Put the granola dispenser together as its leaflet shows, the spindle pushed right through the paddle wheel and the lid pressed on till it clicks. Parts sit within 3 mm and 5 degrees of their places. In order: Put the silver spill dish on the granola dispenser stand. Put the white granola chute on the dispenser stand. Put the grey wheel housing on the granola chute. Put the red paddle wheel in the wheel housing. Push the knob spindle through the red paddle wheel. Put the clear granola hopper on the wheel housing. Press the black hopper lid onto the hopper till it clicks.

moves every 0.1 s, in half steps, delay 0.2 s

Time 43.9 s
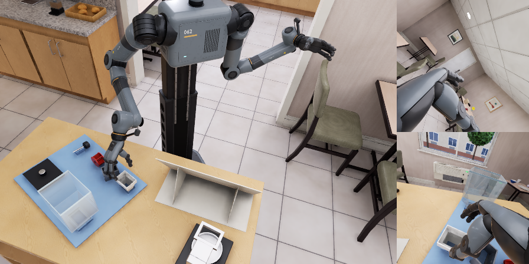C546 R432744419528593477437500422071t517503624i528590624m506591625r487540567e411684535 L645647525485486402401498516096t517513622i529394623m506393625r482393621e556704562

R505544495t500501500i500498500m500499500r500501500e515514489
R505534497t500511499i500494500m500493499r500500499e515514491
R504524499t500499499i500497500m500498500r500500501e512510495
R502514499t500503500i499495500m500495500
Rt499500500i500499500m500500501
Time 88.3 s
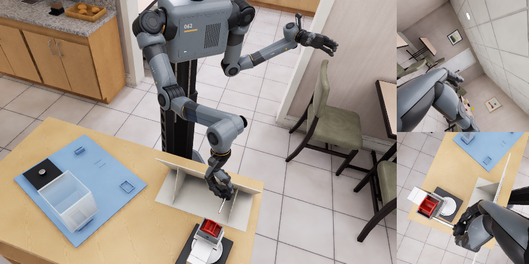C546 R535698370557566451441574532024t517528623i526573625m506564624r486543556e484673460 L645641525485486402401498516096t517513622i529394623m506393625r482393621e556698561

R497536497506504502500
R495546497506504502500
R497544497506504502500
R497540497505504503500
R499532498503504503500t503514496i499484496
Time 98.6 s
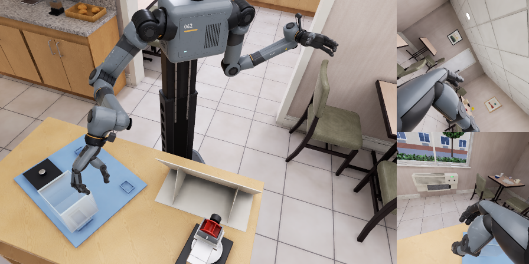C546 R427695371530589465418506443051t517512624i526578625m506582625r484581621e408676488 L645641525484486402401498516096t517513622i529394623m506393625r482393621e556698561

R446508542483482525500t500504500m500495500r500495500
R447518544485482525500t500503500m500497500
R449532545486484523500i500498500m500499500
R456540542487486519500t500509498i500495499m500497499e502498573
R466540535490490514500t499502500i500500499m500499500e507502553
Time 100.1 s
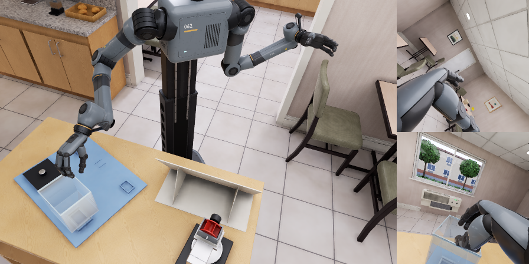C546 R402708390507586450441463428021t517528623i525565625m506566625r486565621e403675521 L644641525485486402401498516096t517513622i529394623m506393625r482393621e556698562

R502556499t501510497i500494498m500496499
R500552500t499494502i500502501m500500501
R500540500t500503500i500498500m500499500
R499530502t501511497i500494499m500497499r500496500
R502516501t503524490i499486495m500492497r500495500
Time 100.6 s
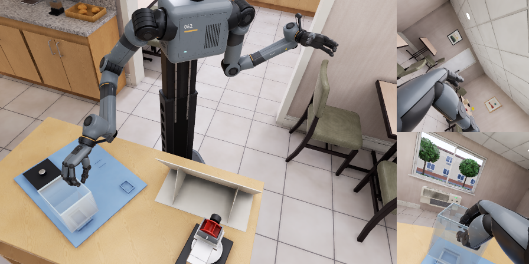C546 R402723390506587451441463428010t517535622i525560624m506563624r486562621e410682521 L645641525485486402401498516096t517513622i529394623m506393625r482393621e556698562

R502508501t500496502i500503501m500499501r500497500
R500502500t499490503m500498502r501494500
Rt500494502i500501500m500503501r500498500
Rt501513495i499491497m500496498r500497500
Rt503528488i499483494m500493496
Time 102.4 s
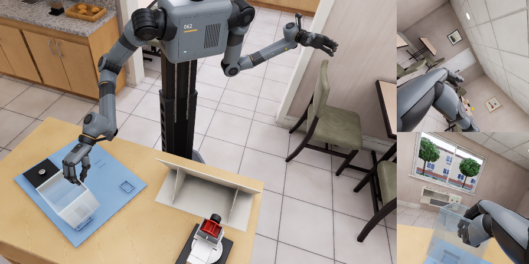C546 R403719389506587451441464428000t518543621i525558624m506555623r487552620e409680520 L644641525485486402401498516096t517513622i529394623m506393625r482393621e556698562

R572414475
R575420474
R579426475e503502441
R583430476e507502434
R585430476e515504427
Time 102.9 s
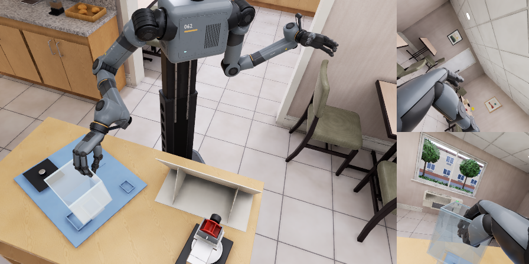C546 R422694383506587451441464428000t518543621i525558624m506555623r487553621e406678511 L645641525485486402401498516096t517513622i529394623m506393625r482393621e556698562

R587432475e523504421
R588436473e530502417
R589438474e536498416
R591440474500496500500
R591442476498494499500
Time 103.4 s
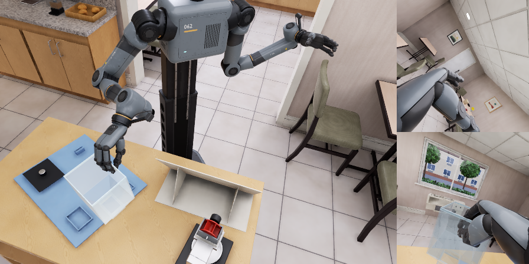C546 R443679377506587451441464428000t518543621i525558624m506555623r487553621e411679491 L644641525485486402401498516096t517513622i529394623m506393625r482393621e556698562

R591446476498492501500
R593446477498492501500
R595448475498492499500e554480429
R597452476498490499500e556476434
R597454476498488501500e559476439
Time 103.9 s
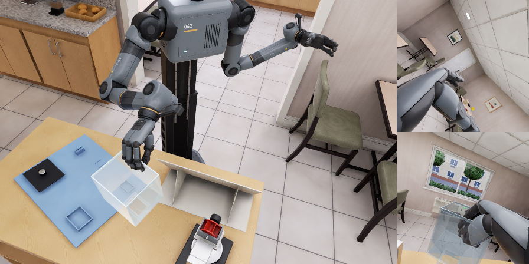C546 R471663369509587451444463425000t518543621i525558624m506555623r487553621e424677469 L644641525485486402401498516096t517513622i529394623m506393625r482393621e556698562

R597458478498488501500e564474446
R599462478496490499500e566474451
R603466479496490499500e569472456
R604472480498490499500e570472462
R604480482498490499500e570472471
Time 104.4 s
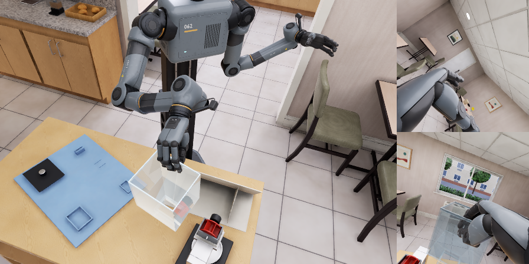C546 R495653362513586451451463421000t518543621i525558624m506555623r487553621e441670453 L645641525485486402401498516096t517513622i529394623m506393625r482393621e556698561

R601498487498492499500e565480482
R591516493496494499500e556486490
R566526499496496499500
R542530505498496499500
R519520505t503524488i498479490m500493496r500498499
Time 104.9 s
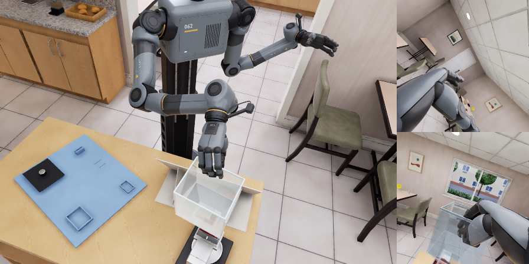C546 R524652357517586452457463418000t518543621i525558624m506555623r487553621e459663446 L645641525485486402401498516096t517513622i529394623m506393625r482393621e556698562

R505506503
hold
hold
hold
hold
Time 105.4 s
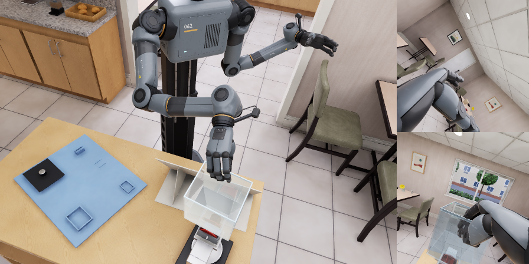C546 R528656357518586452458463417000t517543621i524558624m506555623r487553621e463664446 L644641525485486402401498516096t517513622i529394623m506393625r482393621e556698561

hold
hold
R497496503
hold
hold
hold
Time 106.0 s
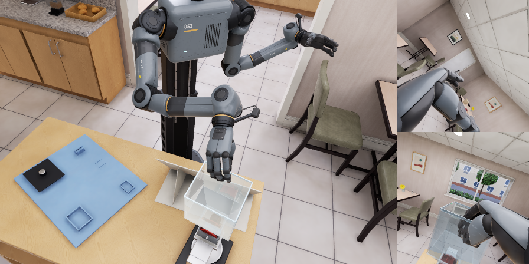C546 R528656358518586452458463417000t517543621i524558624m506555623r487553621e462664446 L645641525485486402401498516096t517513622i529394623m506393625r482393621e556698561

R501506502493500502500
R501516502490498506500
R500520500488496505500
R500518500489496503500
R499514502493498502500
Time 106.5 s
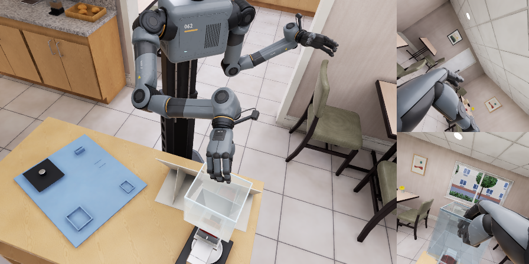C546 R528658357516584449460458418000t517543621i524558624m506555623r487553621e461665447 L645641525485486402401498516096t517513622i529394623m506393625r482393621e556698561

R499510504
R501506502
R501506502
R499506502
R499506502
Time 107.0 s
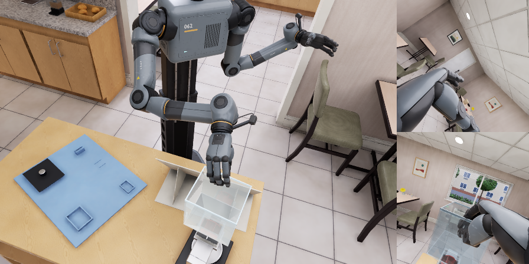C546 R528662357516583446461455419000t517543621i524558624m506555623r487553621e460667449 L645641525485486402401498516096t517513622i529394623m506393625r482393621e556698561

R499504504
R501504504498502501500
R501502502
R501500502i498479490r500499500
hold
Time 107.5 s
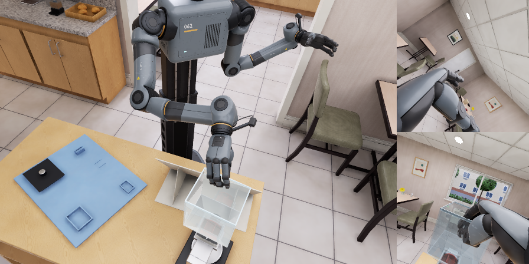C546 R529665357516583446461455420000t517543621i524558624m506555623r487553621e459668449 L644641525485486402401498516096t517513622i529394623m506393625r482393621e556698561

hold
hold
R499498502500500500500t502513495i499489496m500496498r500499500
Rt500499500i500499500m500499500r500500499
R499498502500500500500i500501500m500501500r500501500
Rt500499500i500501500m500502500r500502500
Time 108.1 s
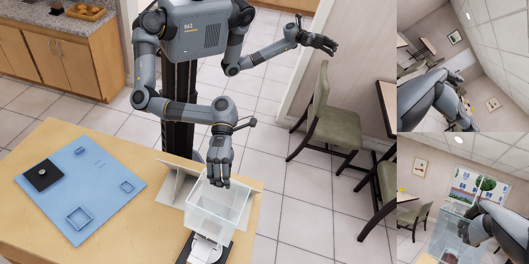C546 R529665358516583446461455420000t517543621i525558624m506556623r487554621e460668449 L645641525485486402401498516096t517513622i529394623m506393625r482393621e556698561

Rt500499500i500502500m500502500r500503500
Rt500498500i500502500m500503500r500503500
Rt499488501i501508500m500508500r499508500
Rt499487502i501509500m500508501r499509500
R500500500i501507500r499509500
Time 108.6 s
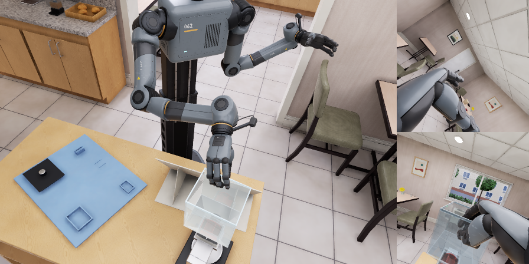C546 R529664358516583446461455420003t518540621i525561624m506558623r487556621e460668449 L645641525485486402401498516096t517513622i529394623m506393625r482393621e556698561

R500494500i500501500m500503501
R500470500i500498500
R500442500t500499500e506478483
R500426500e510470478
R498424501e512470478
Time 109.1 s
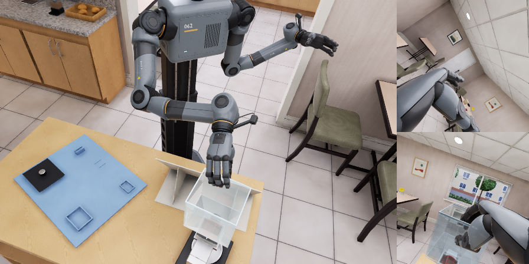C546 R529660358516583446461455420023t516527623i525568624m506567624r486567621e460668449 L645641525485486402401498516096t517513622i529394623m506393625r482393621e556698561

R491432502500502500500e508474484
R480442505501504498500
R455448513501506496500
R427454520502508494500
R407466523503510495500
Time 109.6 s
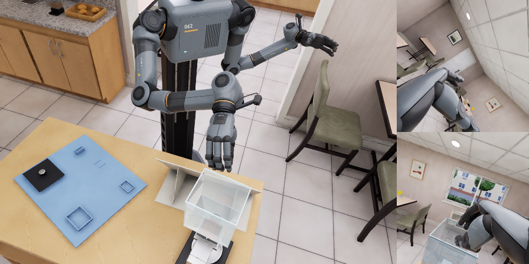C546 R526642359515583446459456420023t516527623i525567624m506567624r486567621e462661444 L645641525485486402401498516096t517513622i529394623m506393625r482393621e556698562

R398480527504512493500
R397496529502514492500e441522520
R400510528503516490500e440526526
R402522528504518491500
R404534529504518491500
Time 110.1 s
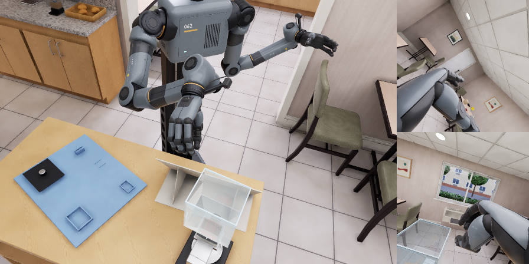C546 R501636366516583446448460425023t516527623i525567624m506567624r486567621e450664447 L644641525484486402401498516096t517513622i529394623m506393625r482393621e556698562

R406544527505518489500
R408550528505518489500
R412554529505518489500
R414558527503518488500e456534565
R419562526503518488500e457532569
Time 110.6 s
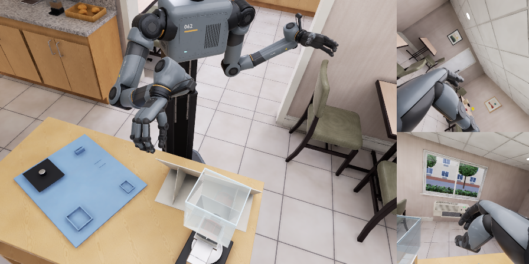C546 R475646374516583446433469433023t516527623i525567624m506567624r486567621e436675459 L645641525484486402401498516096t517513622i529394623m506393625r482393621e556698562

R420564529504518491500
R420564529504516491500
R420562529504516491500
R420560531503514490500
R420560531503514490500
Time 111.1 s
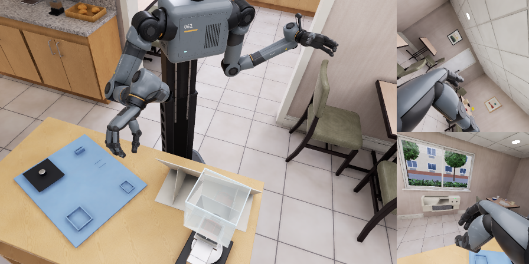C546 R453663381516583446420479443023t516527623i525567624m506567624r486567621e426684478 L645641525484486402401498516096t517513622i529394623m506393625r482393621e556698562

R417556534504514491500e477510579
R416552536504512493500e478504577
R418546537502510492500e485502575
R423540534502510494500e491500568
R437532529501508496500e492498556
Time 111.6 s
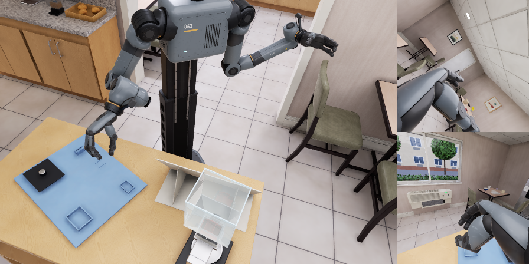C546 R431678391517583447413488453023t516527623i525567624m506567624r486567621e420688500 L645641525484486402401498516096t517513622i529394623m506393625r482393621e556698562

R455524523
R476512512
R493504504
hold
hold
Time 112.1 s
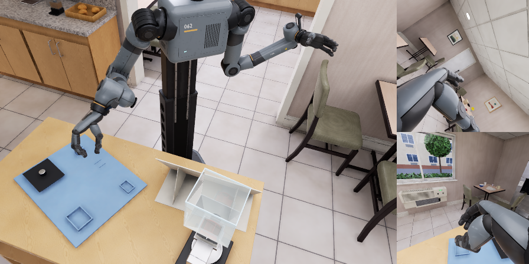C546 R418685397517583447411490456023t516527623i525567624m506567624r486567621e418687514 L644641525484486402401498516096t517513622i529394623m506393625r482393621e556698562

hold
hold
hold
R501500498
hold
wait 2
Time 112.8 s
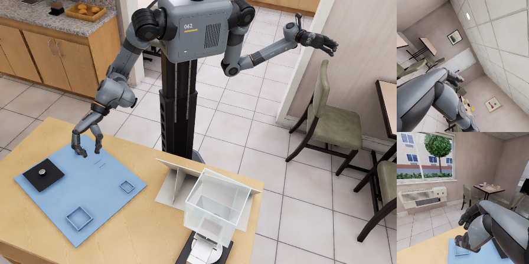C546 R418685397517583447411490456023t516527623i525567624m506567624r486567621e418687514 L645641525485486402401498516096t517513622i529394623m506393625r482393621e556698562

Rt500498501i500502501m500501500
Rt500490502i501511503m500507502r500495497
Rt500477502i502525502m500520503r501482485
Rt500467499i503530499m500532501r502472464
Rt501470497i503528497m500531499r501479455
Rt501480496m500522497r500491462
hold
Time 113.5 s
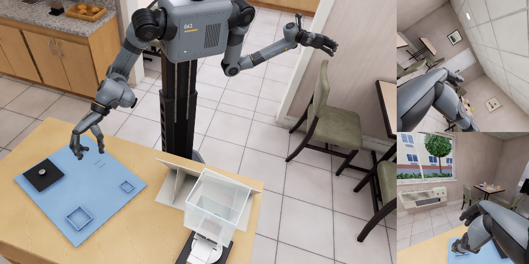C546 R418685397517583447411490456063t516507626i527589627m506585627r487549606e418687514 L645641525485486402401498516096t517513622i529394623m506393625r482393621e556698562

hold
Ri500501500r500500497
hold
R500508500e501508498 L500506500e500508500
R500522500e501522498 L500522500e500522500
R502538501e501536498 L500538500e498536499
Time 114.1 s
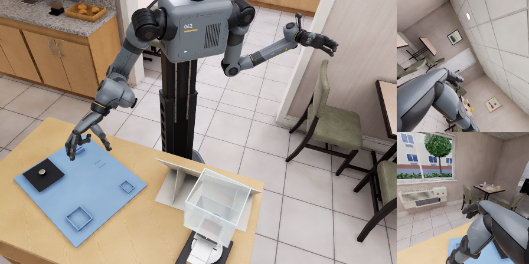C546 R418685397517583447411490456096t517487622i529606623m506607625r487540567e418687514 L645641525485486402401498516096t517513622i529394623m506393625r482393621e556698562

R502550501e502544501 L500548500e496542499
R500554500e503546503 L500554500e494544498
R500548500e502544501 L500548500e498544499
R500540500e499542498 L500540500e502542501
R500530500e496540493 L500530500e507542504
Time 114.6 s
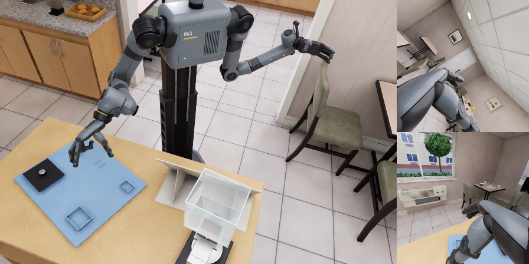C546 R419694397517583447411490456096t517487622i529606623m506607625r487540566e419697514 L645650525485486402401498516096t517513622i529394623m506393625r482393621e555707561

Re498524493 Le507526504
R500502500
L500500500
hold
hold
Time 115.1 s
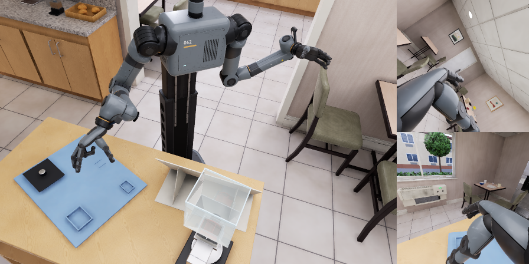C546 R419702396517583446411490456096t517487622i529606623m506607625r487540566e418705513 L645658525485486402401498516096t517513622i529394623m506393625r482393621e556715562

hold
hold
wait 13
R472514513t500510502i499493501m500497500
R444530525501502498500t500515502i499487501m500491500
R423540536t499518502i499485501m500488500
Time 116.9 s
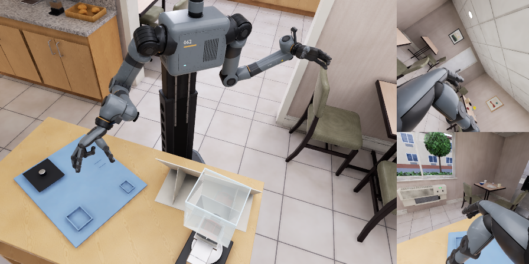C546 R418702397517583446411490456096t517487622i529606623m506607625r487540566e418705514 L645658525485486402401498516096t517513622i529394623m506393625r482393621e556715562

R415542540501502498500t500513500i499487500m500488500
R413544541501504498500t500512500i499487500m500488500e491480558
R413546539501504496500i499488500m500488500
R413546539501504496500t500509500i499495500m500488500
R413546539502504499500i500495500m500490500
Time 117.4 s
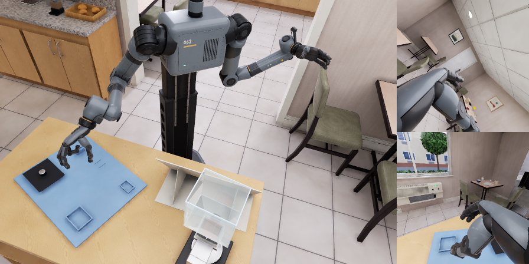C546 R397713407518583447409492458062t517509624i527584625m506590624r487540566e417701528 L644658525484486402401498516096t517513622i529394623m506393625r482393621e556715562

R413546539502504499500t500509500i500497500m500498500
R415546540501504496500t500499500i500498500m500499500
R415548540501504496500t500504500i500497500m500496500e486478523
R415548540501504496500t501515497i499491499m500489498r500501498e481478518
R415548540501504498500t500499500i500499500m500498500r500501500e483482510
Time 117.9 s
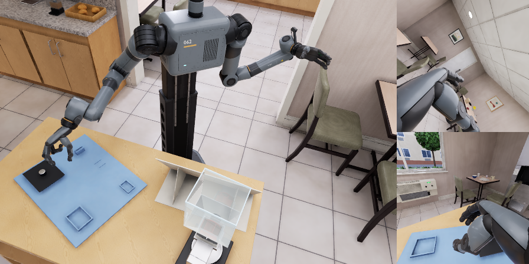C546 R374726417519583448408496461046t517517624i526578625m506581625r487540566e415697538 L645658525484486402401498516096t517513622i529394623m506393625r482393621e556715562

R416552538501504498500i500502500r500500501e483484504
R418556537502504499500e480484497
R421556535502504499500
R425558532501504498500
R435558529
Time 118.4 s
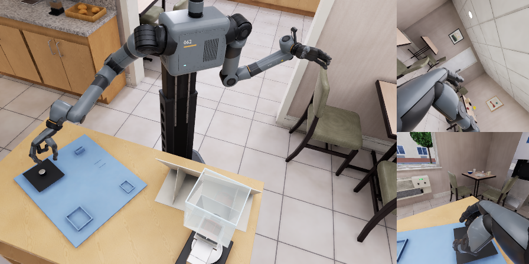C546 R351740428520583448407499463044t517517624i526577625m506578624r487540567e409691540 L645658525484486402401498516096t517513622i529394623m506393625r482393621e556715562

R451550520
R465538514502502501500
R481522508
R495508503
R500502500500500500500
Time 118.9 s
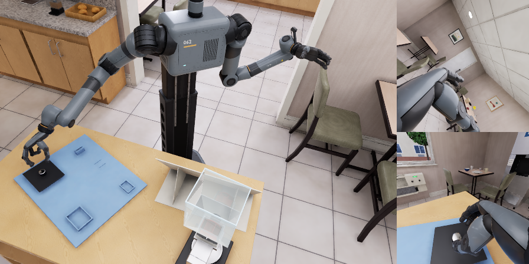C546 R337753433520583448406500465045t517516624i526577625m506578625r487540567e404688536 L644658525484486402401498516096t517513622i529394623m506393625r482393621e556715562

hold
hold
hold
R504518493t500505500i500495500m500495500
R507538487499498502500
R507542487t500502500i500499500m500499500
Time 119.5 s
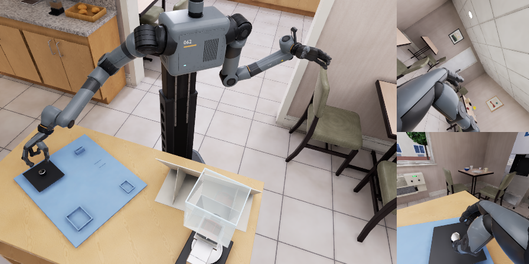C546 R336754434520583448406501465045t517516624i526577625m506578625r487540567e404688535 L645658525485486402401498516096t517513622i529394623m506393625r482393621e556715562

R505538489t500510498i500497499m500496499r500500498
R504530491t500501500i500499500m500499500r500500499
R502522494t500507499i500496500m500496499
R501512496t500498501i500500501m500499501r500500501
R501506498t500505500i500495500m500494500
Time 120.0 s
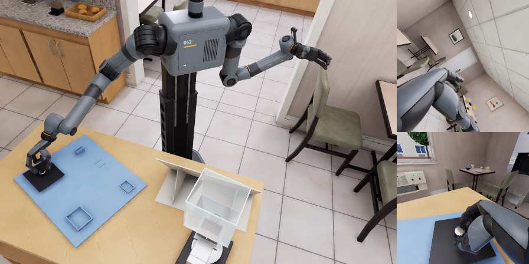C546 R338763431520583448407500464031t517524623i526572624m506572624r487540566e406693529 L644658525485486402401498516096t517513622i529394623m506393625r482393621e556715562

Rt500508500i499490500m500490500
Rt501511498i499494499m500495499r500500499
Rt502522493i499489497m500491496r500500497
Rt504533486i499484494m500487493
Rt503528488i499485495m500488494r500500497
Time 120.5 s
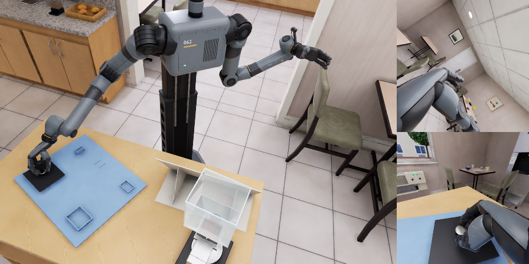C546 R338765430520583448407500464022t517528624i525567625m506566625r487540567e406693527 L645658525485486402401498516096t517513622i529394623m506393625r482393621e556715562

Rt503522492i499487496m500490496r500500497
R500496500m500489496r500500497
R500480500r500500497
R502458501r500500497
R512434495
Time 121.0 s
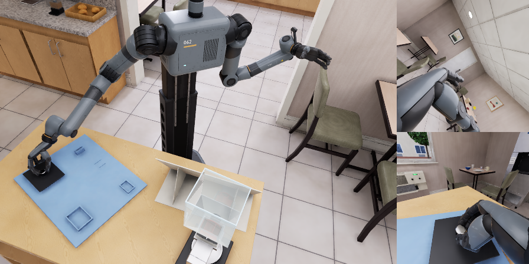C546 R338765430520583448407500464020t516530623i525567624m506566624r487540562e406693528 L645658525485486402401498516096t517513622i529394623m506393625r482393621e556715562

R523418490500498500500t504524492i499486496r500501498
R539410479500496500500t504527490i499484495m500487495r500501498e494480531
R553412472501496498500t505530487i499482494m500485494
R560416466500494500500t505532487i498481494r500501499
R563422463500494500500
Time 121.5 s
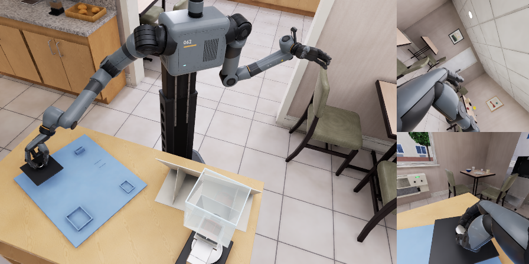C546 R341750428520583448407500464020t516530623i525567625m506566624r487541558e406690535 L644658525485486402401498516096t517513622i529394623m506393625r482393621e556715562

R566424459498492499500t505532486r500501499
R569426456499492498500
R569428456501492498500
R572430455500492500500e484492481
R572434455500492500500e481492477
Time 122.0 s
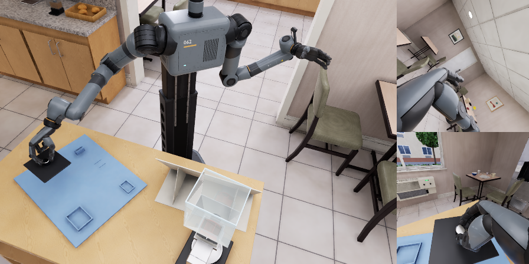C546 R360726418523583449409500458019t516531623i525567625m506566624r487542557e405689537 L645658525485486402401498516096t517513622i529394623m506393625r482393621e556715562

R572434455500490500500e481494468
R574436453500490500500e481494462
R574436453500492500500e481494456
R572436453501492498500e483494448
R573436451499492498500e484492442
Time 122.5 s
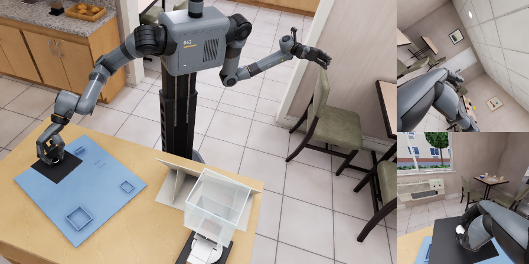C546 R378710406526583451412500452019t516531623i525567625m506566624r486542556e401687529 L645658525485486402401498516096t517513622i529394623m506393625r482393621e556715562

R575438451498492499500e483488438
R577440452500492500500
R577440452500492500500
R577440452500492500500
R577440452500494500500
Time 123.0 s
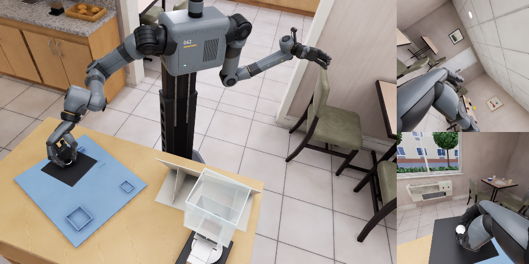C546 R400692392530583453416500446019t516531623i525567625m506566624r486542556e396685513 L644658525485486402401498516096t517513622i529394623m506393625r482393621e556715562

R577440452500496500500e497470417
R579442452500496500500e499462417
R579442452498496499500e505460417
R580444453
R580444453501498498500
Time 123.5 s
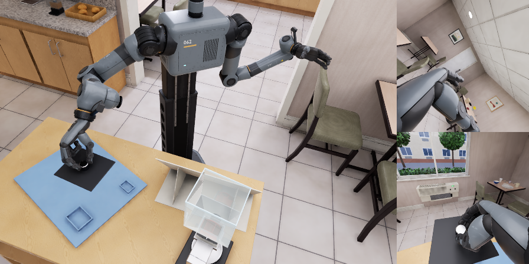C546 R422676379532583455419500441019t516531623i525567625m506566624r486542556e395678491 L644658525485486402401498516096t517513622i529394623m506393625r482393621e556715562

R582444453
R584446456t506531487i498480493m500484493r500501500
R584448456
R586448456
R587448459
